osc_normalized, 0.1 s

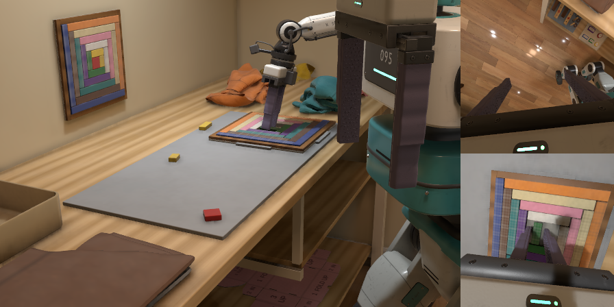R 228 -544 34, 21 3 -98, -60 -79 -16, 30. L 369 449 301, 0 0 -100, 0 -100 0, 128. Base. Camera 620 998 507, -17 -93 -33, -98 19 -2

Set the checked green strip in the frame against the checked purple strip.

[0.005, 0.004, 0.004, 0.111, 0.015, 0.012, 0.54, 0.000, 0.000, 0.000, 0.000, 0.000, 0.000, -1.00, 0.000, 0.000, 0.000]
